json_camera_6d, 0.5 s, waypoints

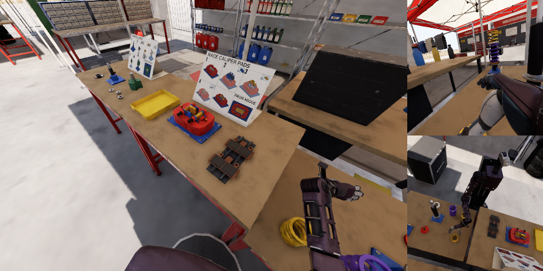R 552 188 558, 53 -3 84, 81 29 -50, 81, tips 13 -17 99, 18 96 100, 3 98 99, -11 100 96, -24 98 78. Base. Head 25 48. Camera 1374, 0 -67 -74
{"arm": {"position": [0.552, 0.188, 0.558], "rotation": [0.229, -0.957, -0.181, 0.813, 0.290, -0.504], "gripper": 0.081, "thumb": [0.013, -0.017, 0.099], "index": [0.018, 0.096, 0.100], "middle": [0.003, 0.098, 0.099], "ring": [-0.011, 0.100, 0.096], "little": [-0.024, 0.098, 0.078]}, "base": [0.000, 0.000, 0.000], "head": [0.440, 0.831]}

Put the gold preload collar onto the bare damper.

{"arm": {"position": [0.548, 0.209, 0.608], "rotation": [0.359, -0.923, -0.138, 0.736, 0.371, -0.567], "gripper": 0.081, "thumb": [0.013, -0.021, 0.097], "index": [0.018, 0.099, 0.098], "middle": [0.003, 0.100, 0.099], "ring": [-0.011, 0.100, 0.096], "little": [-0.024, 0.098, 0.078]}, "base": [0.000, 0.000, 0.000], "head": [0.440, 0.831]}
